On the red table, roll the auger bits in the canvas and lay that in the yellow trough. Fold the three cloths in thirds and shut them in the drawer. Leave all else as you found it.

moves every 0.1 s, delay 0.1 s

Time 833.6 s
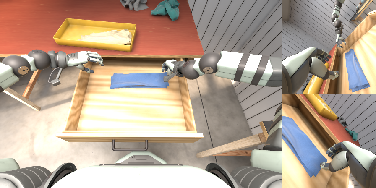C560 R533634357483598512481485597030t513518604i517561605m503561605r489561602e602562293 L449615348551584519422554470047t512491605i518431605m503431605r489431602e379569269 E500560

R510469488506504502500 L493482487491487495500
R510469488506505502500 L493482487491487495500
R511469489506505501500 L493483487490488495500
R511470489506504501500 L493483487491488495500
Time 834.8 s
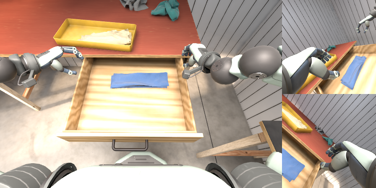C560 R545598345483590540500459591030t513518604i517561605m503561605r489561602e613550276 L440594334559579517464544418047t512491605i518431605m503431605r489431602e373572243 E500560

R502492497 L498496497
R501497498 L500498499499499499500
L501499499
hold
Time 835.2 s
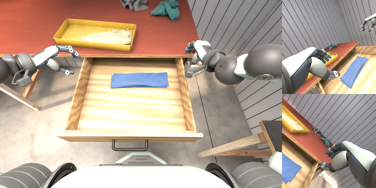C560 R546595344483589542501457591030t513518604i517561605m503561605r489561602e613549275 L440593333560578517469542415047t512491605i518431605m503431605r489431602e373572242 E500560

hold
hold
L500499499
R500500499
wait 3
E498491
R500499499 E495467
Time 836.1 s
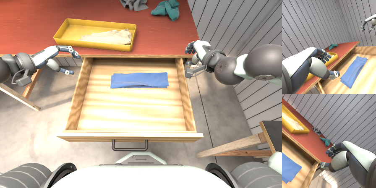C560 R545595344483589542501458591030t513518604i517561605m503561605r489561602e613549275 L440592333560578517468542415047t512491605i518431605m503431605r489431602e373572242 E500560

E490437
E486414
E486411
E489432
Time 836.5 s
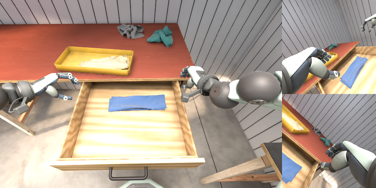C546 R540600343481589541497458590030t513518604i517561605m503561605r489561602e611553277 L436597327559578519472542414047t512491605i518431605m503431605r489431602e372577233 E498546

hold
hold
hold
hold
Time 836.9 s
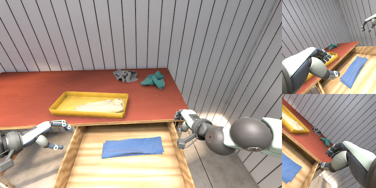C535 R537603342480589541494458590030t513518604i517561605m503561605r489561602e610557278 L433601323559578521475542413047t512491605i518431605m503431605r489431602e372581227 E496535

hold
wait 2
B500502500
B500507500
B500514500
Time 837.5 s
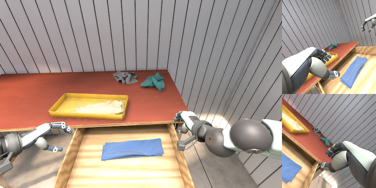C535 R537603342480589541494458590030t513518604i517561605m503561605r489561602e609557278 L432601323558578521475542413047t512491605i518431605m503431605r489431602e372581227 E496535

B500522500
L497500499500500500500 B500530500
B500537500
B501543500
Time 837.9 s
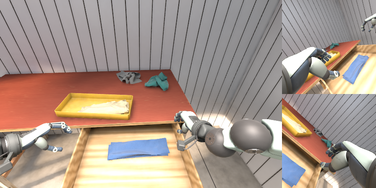C535 R537603342480589541494458590030t513518604i517561605m503561605r489561602e609557278 L432601323558579521475542413047t512491605i518431605m503431605r489431602e372581227 E496535

B501548500
L500500499 B501554499
B500559499
R499499498 B500563500
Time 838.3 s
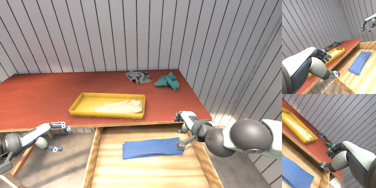C535 R537603342480589541494458590030t513518604i517561605m503561605r489561602e609557278 L432601323558579521475542413047t512491605i518431605m503431605r489431602e372581227 E496535

B500566500
B500568500
B501570500
B501572500
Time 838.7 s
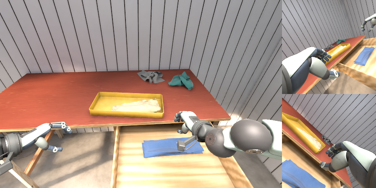C535 R537603342480589541494457590030t513518604i517561605m503561605r489561602e609557278 L432601324558578521475542413047t512491605i518431605m503431605r489431602e372581227 E496535

B501572500
B500571500
B500570500
B500568499
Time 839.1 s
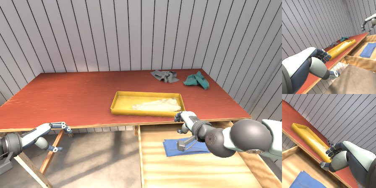C535 R537603342480589541494458590030t513518604i517561605m503561605r489561602e610557278 L433601323558578521475542413047t512491605i518431605m503431605r489431602e373581227 E496535

B501565499
B501561500
B501556500
B500551500
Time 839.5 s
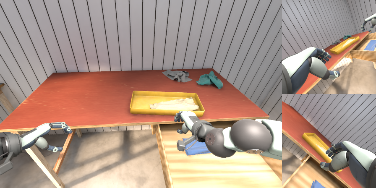C535 R537603342480589541494458590030t513518604i517561605m503561605r489561602e610557278 L433601324559578521475542413047t512491605i518431605m503431605r489431602e373581227 E496535

B500547500
B500541500
B500534500
B500527500
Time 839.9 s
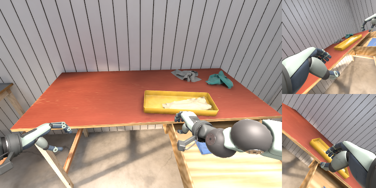C535 R537603342480589541494457590030t513518604i517561605m503561605r489561602e611557278 L433601324559578521475542413047t512491605i518431605m503431605r489431602e373581227 E496535

B500520500
B500512499
B501505500
B504501500
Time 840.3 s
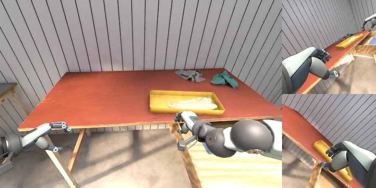C535 R537603342480589541494457590030t513518604i517561605m503561605r489561602e611557278 L433601324558578521475542413047t512491605i518431605m503431605r489431602e373581228 E496535

B509500500
B516500500
B524500500
B531500500
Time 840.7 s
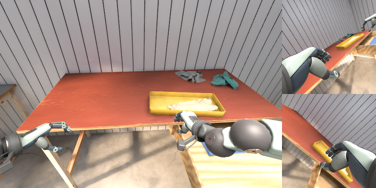C535 R537603343480589541494457590030t513518604i517561605m503561605r489561602e609557280 L432601324558578521475542413047t512491605i518431605m503431605r489431602e372581229 E496535

B537500500
B543500500
B547500500
B552500500
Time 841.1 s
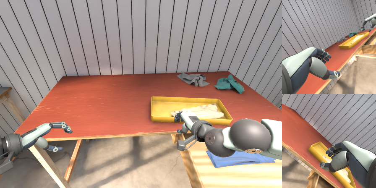C535 R537603343480589541494457590030t513518604i517561605m503561605r489561602e609557279 L432601324558578521475542413047t512491605i518431605m503431605r489431602e372581228 E496535

B556500500
B559500500
B562500500
B564500500
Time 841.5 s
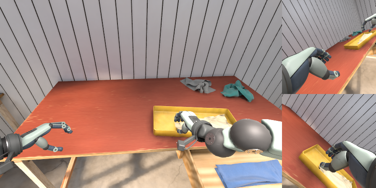C535 R537603343480589541494458590030t513518604i517561605m503561605r489561602e610557279 L433601324558578521475542413047t512491605i518431605m503431605r489431602e372581228 E496535

B564500500
B564500500
B564500500
B562500500
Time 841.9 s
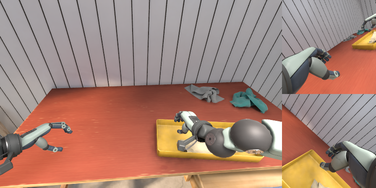C535 R537603342480589541494458590030t513518604i517561605m503561605r489561602e610557278 L433601323558578521475542413047t512491605i518431605m503431605r489431602e372581227 E496535

B560500500
B557500500
B554500500
B550500500
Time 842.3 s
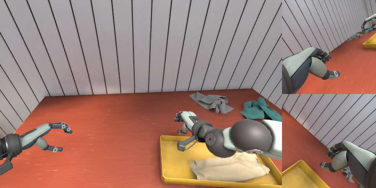C535 R537603342480589541494458590030t513518604i517561605m503561605r489561602e610557278 L433601323558578521475542413047t512491605i518431605m503431605r489431602e373581227 E496535

B545500500
B539500500
B533500501
B526500500
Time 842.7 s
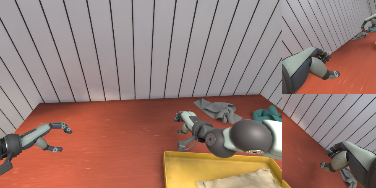C535 R537603342480589540494458590030t513518604i517561605m503561605r489561602e610557277 L433601323558578521475542413047t512491605i518431605m503431605r489431602e373581226 E496535

B519500500
B512500500
B506500500
hold
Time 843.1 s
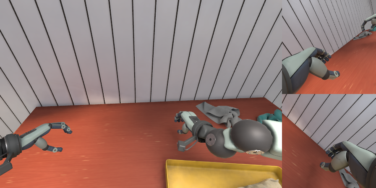C535 R537603342480589541494458590030t513518604i517561605m503561605r489561602e610557277 L433601323558578521475542413047t512491605i518431605m503431605r489431602e373581226 E496535

hold
hold
hold
hold
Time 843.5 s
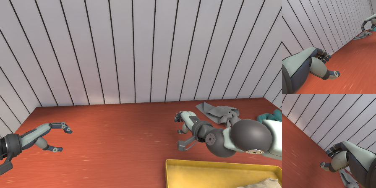C535 R537603342480589541494457590030t513518604i517561605m503561605r489561602e610557278 L433601324558578521475542413047t512491605i518431605m503431605r489431602e372581227 E496535

E493500
E471501
E439502
E408503
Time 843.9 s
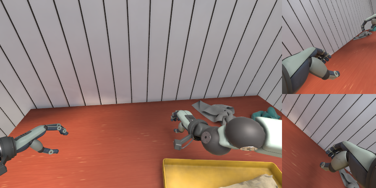C535 R526603345476589539486458589030t513518604i517561605m503561605r489561602e605557288 L424601317556578526483542411047t512491605i518431605m503431605r489431602e373581215 E491535

E392503
E396503
E419502
hold
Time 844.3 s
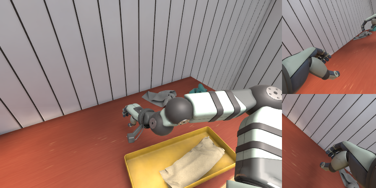C536 R476603346463589525450458576030t513518604i517561605m503561605r489561602e571557326 L394601278540578547521542412047t512491605i518431605m503431605r489431602e390580165 E466536

hold
hold
hold
hold
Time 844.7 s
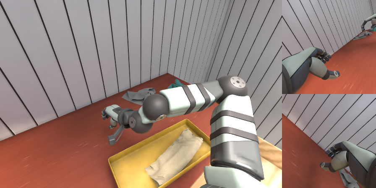C536 R467603344461589523444458571030t513518604i517561605m503561605r489561602e563557331 L391600270537578550528542414047t512491605i518431605m503431605r489431602e395580156 E462536

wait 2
R508499507t500497500i500503500m500503500r500503500
R516500515499501499500
R525501524m500502500
R530501529498501498500
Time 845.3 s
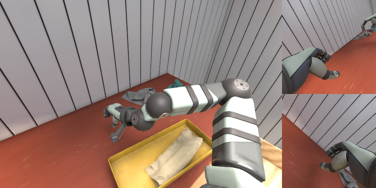C536 R471603348462590522445459572035t513516604i517563605m503563605r489564602e571561330 L391601270537578550528542414047t512491605i518431605m503431605r489431602e395580156 E462536

R532501532498502498500
R532500532498502498500
R531501531498502498500
R531501531498502498500
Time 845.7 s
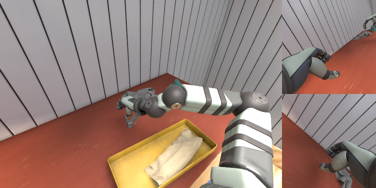C536 R484604361465591520445462575036t512515604i518564605m503564605r489564602e583569324 L391600270537578550528542414047t512491605i518431605m503431605r489431602e395580156 E462536

R531501532499502498500
R532501532499501498500
R532501532498501498500
R532500532498502498500
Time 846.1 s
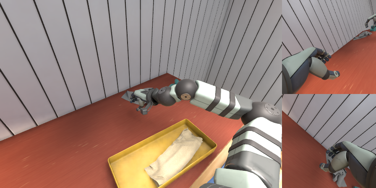C536 R496605374467593518445466576036t512515604i518564605m503564605r489564602e589574320 L391600270537578550528542414047t512491605i518431605m503431605r489431602e395580156 E462536

R531500531498502498500
R531501531498502498500
R531501531498502498500
R531501531499502498500
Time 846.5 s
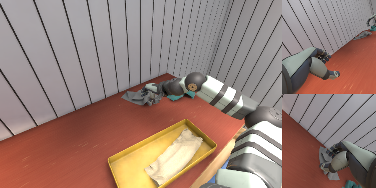C536 R509605388470594516447470579036t512515604i517564605m503564605r489564602e590575319 L391600270536578550528542414047t512491605i518431605m503431605r489431602e395580156 E462536

R531502531499501498500
R531503531498501497500
R529507531497500496500
R527511531497499495500
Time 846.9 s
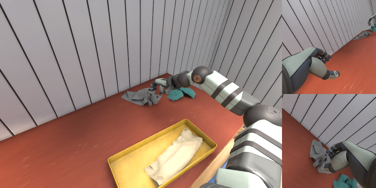C536 R522607401474596514447474581036t512515604i517564605m503564605r489564602e587573321 L391600270536578550528542414047t512491605i518431605m503431605r489431602e395580156 E462536

R526517531496498495500
R524520529496497494500
R522520527496497494500
R519518524497498495500
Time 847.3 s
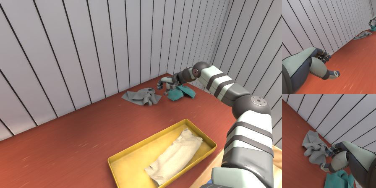C536 R532614413481598507442483580036t512515604i517564605m503564605r489564602e576568328 L391600270536578550528542414047t512491605i518431605m503431605r489431602e395580156 E462536

R516513518498498496500
R512509512498499497500
R507504506499500498500e479504509
R502501502500500499500e490503505
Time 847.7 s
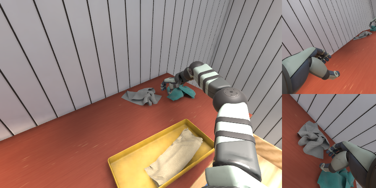C536 R539620420486599503439489579036t512515604i517564605m503564605r489564602e565568333 L391600270536578550528542414047t512491605i518431605m503431605r489431602e395580156 E462536

Re498501502
hold
R500498498
R499499496 B501498500
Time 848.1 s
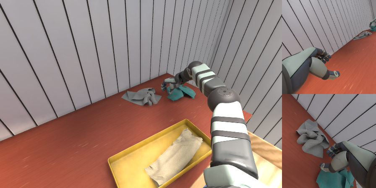C536 R539620421487599503439489579036t512515604i517564605m503564605r489564602e565569333 L391601270536578550528542414047t512491605i518431605m503431605r489431602e395580156 E462536

R498499493 B503495500
R498499491 B505492500
R498500490 B506490500
R497500488 B506489500
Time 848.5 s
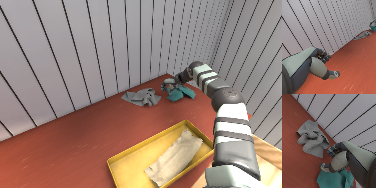C536 R538620419487599503439489579036t512515604i517564605m503564605r489564602e570569332 L391601270537578550528542414047t512491605i518431605m503431605r489431602e395580157 E462536

R497499488 B506490500
R498498489 B505492500
R497498492 B504494500
R498498495
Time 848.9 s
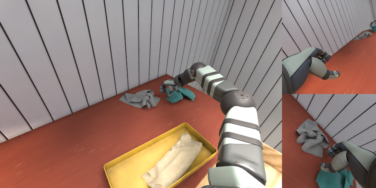C536 R536620414487599503439490579036t512515604i517564605m503564605r489564602e575569329 L391601270536579550528542414047t512491605i518431605m503431605r489431602e395580156 E462536

hold
hold
hold
hold
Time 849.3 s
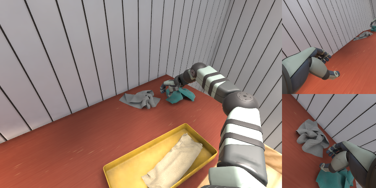C536 R536620414487599503439489579036t512515604i517564605m503564605r489564602e575569329 L391601270536578550528542414047t512491605i518431605m503431605r489431602e395580156 E462536

hold
R497503502499499499500t500502500i500499500m500498500r500499500
R493506505499497498500t500504500m500499500r500498500
R488511509498495497500t501513497i500493499m500497499
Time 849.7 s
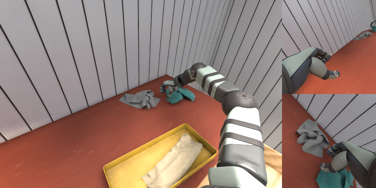C536 R535621415487599502438491578035t513516604i517563605m503563605r489564602e572569330 L391600270536578550528542414047t512491605i518431605m503431605r489431602e395580156 E462536

R486514512498493497500t500501500i500498500m500499500
R484516513497493497500t500497500
R485516512498494497500
R487515510498494497500
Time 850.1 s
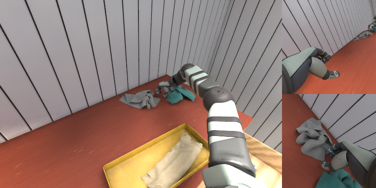C536 R530627420492600497431496572029t513519604i518561605m503561605r489562602e554571337 L391601270536579550528542414047t512491605i518431605m503431605r489431602e395580156 E462536

R491515508499495498500
R493512505499497499500
R496509502500498499500
hold
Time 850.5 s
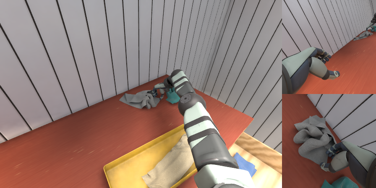C536 R526633423495600495427500568032t513517604i518561605m503562605r489562602e542581339 L391601269536578550528542414047t512491605i518431605m503431605r489431602e395580156 E462536

R500501498500499500500
hold
hold
hold
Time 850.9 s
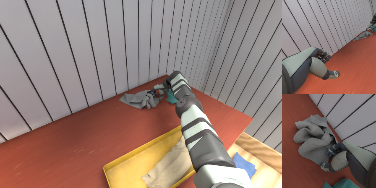C536 R526634423495600495426500567032t513517604i518561605m503562605r489562602e542582339 L391601270536578550528542414047t512491605i518431605m503431605r489431602e395580156 E462536

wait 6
R500500498
R500501498
Re505497500
R500501498
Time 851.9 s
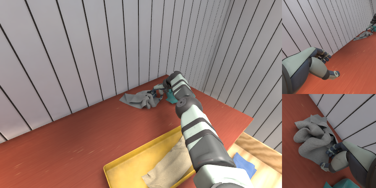C536 R526634423495600495426500567032t513517604i518561605m503562605r489562602e543581339 L391601270536578550528542414047t512491605i518431605m503431605r489431602e395580156 E462536

R501501497
R500502498
R500501498
R500501498
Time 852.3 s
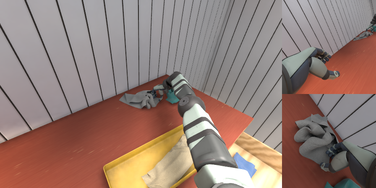C536 R526635423495600495426500567032t513517604i518561605m503561605r489562602e543581339 L391600270536578550528542414047t512491605i518431605m503431605r489431602e395580156 E462536

R500499498
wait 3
Rm500501501
hold
hold
R500501497
R500502497
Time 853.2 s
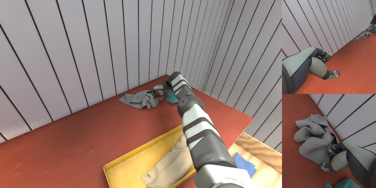C536 R526635423495600495426500567031t513517604i518561605m503561605r489562602e544581339 L391600270536578550528542414047t512491605i518431605m503431605r489431602e395580156 E462536

R501503498m500502500
hold
hold
R501503498500501500500m500502501
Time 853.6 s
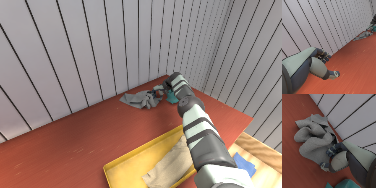C536 R526635424495600495426500567031t513517604i518561605m503561604r489562602e544581339 L391600270536578550528542414047t512491605i518431605m503431605r489431602e395580156 E462536

hold
Rm500503502
R501502498
Ri500501500
hold
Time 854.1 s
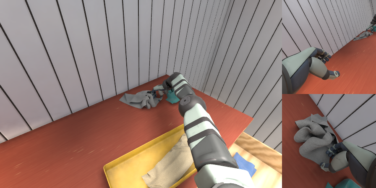C536 R526635424495600496426499567032t513517604i518562605m504561605r489562602e544580339 L391600270537578550528542414047t512491605i518431605m503431605r489431602e395580156 E462536

Rt500501500i500498500m500499501r500498500
R501503498t500504500i500496500m500496500r500495500
hold
Ri500496500m500496500r500495500
Rt500503501i500496501m500496501r500495500
R502503497
